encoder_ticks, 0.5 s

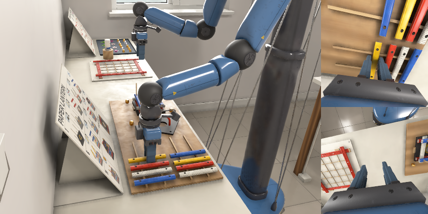R joints 19 7 104 0 -111 -19, 451 -343 169, 1 0 -100, 0 100 0, 45. L joints 10 21 60 0 -81 -9, 547 297 34, 0 1 -100, 0 100 1, 22. Torso joints 805. Base. Camera 721 1027 611, -24 -85 -47, -97 25 3
2265,2128,3230,2051,789,1830,45,2159,2290,2726,2044,1130,1940,22,805,0,0,2048

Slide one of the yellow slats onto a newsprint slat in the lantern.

2265,2128,3230,2051,789,1830,45,2159,2289,2727,2044,1132,1940,10,805,0,0,2048
